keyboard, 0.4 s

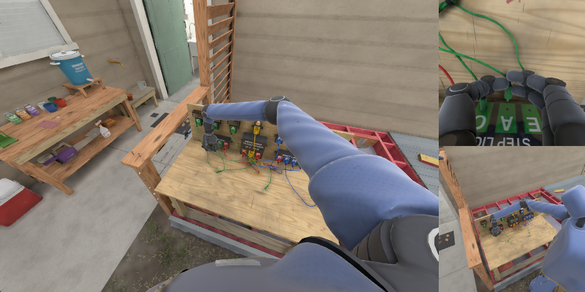R -71 858 783, 0 100 5, -95 -1 31, 0, tips 0 -17 158, 15 0 158, -15 9 163. Camera 920, 0 72 69, 100 0 0

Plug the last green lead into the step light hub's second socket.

> d4 w6 q1
